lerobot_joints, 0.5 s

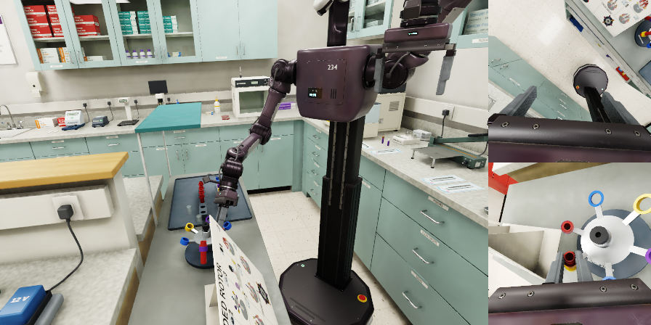R joints 13 18 -24 82 -22 -44 76, 606 -121 140, 60 22 -77, -27 -85 -45, 18. L joints -7 144 20 100 -84 54 117, 421 354 608, 0 0 -100, 0 -100 0, 110. Torso joints 941. Base. Camera 1098 518 684, -66 -66 -36, -70 72 -5
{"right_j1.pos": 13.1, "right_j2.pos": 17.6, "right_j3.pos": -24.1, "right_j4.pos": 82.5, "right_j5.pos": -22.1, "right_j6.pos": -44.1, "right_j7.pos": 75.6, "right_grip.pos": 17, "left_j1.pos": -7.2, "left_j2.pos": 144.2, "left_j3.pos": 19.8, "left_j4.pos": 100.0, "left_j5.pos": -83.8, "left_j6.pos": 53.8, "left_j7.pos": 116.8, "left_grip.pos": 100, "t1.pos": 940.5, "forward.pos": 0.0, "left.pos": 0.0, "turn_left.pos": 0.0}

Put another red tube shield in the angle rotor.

{"right_j1.pos": 13.2, "right_j2.pos": 16.2, "right_j3.pos": -27.5, "right_j4.pos": 78.6, "right_j5.pos": -17.1, "right_j6.pos": -41.3, "right_j7.pos": 73.3, "right_grip.pos": 28, "left_j1.pos": -7.2, "left_j2.pos": 144.2, "left_j3.pos": 19.8, "left_j4.pos": 100.0, "left_j5.pos": -83.8, "left_j6.pos": 53.8, "left_j7.pos": 116.8, "left_grip.pos": 100, "t1.pos": 940.6, "forward.pos": 0.0, "left.pos": 0.0, "turn_left.pos": 0.0}
